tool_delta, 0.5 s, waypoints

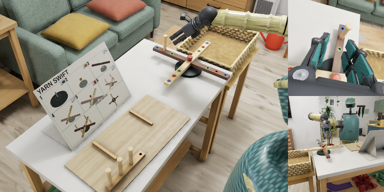R 176 855 1350, -52 75 41, 63 1 78, 38. Base. Camera 1051, 0 68 73, 100 -1 0

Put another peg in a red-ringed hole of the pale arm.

R444356420506500492500 B500500500
